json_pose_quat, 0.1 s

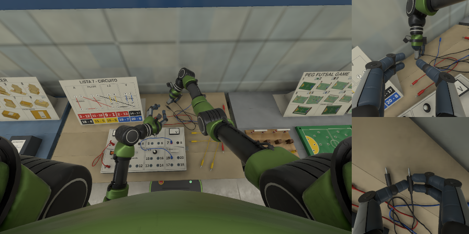R 644 15 30, 11 11 -99, 69 -72 0, 6, tips 0 -11 128, 12 11 130, -12 12 130. L 459 82 217, 91 -23 -33, -38 -78 -50, 23, tips 0 21 145, 12 -19 146, -12 -19 147. Base. Head 0 62. Camera 96 0 824, 47 0 -88, 0 -100 0
{"right": {"position": [0.644, 0.015, 0.030], "rotation": [0.030, -0.925, -0.371, -0.073], "gripper": 0.006, "thumb": [0.000, -0.011, 0.128], "index": [0.012, 0.011, 0.130], "middle": [-0.012, 0.012, 0.130]}, "left": {"position": [0.459, 0.082, 0.217], "rotation": [0.089, -0.752, 0.317, -0.571], "gripper": 0.023, "thumb": [0.000, 0.021, 0.145], "index": [0.012, -0.019, 0.146], "middle": [-0.012, -0.019, 0.147]}, "base": [0.000, 0.000, 0.000], "head": [0.000, 1.082]}

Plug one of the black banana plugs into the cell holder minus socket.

{"right": {"position": [0.644, 0.015, 0.048], "rotation": [0.030, -0.926, -0.371, -0.072], "gripper": 0.000, "thumb": [0.000, -0.007, 0.125], "index": [0.012, 0.007, 0.128], "middle": [-0.012, 0.008, 0.128]}, "left": {"position": [0.460, 0.082, 0.216], "thumb": [0.000, 0.021, 0.146], "middle": [-0.012, -0.019, 0.146]}}
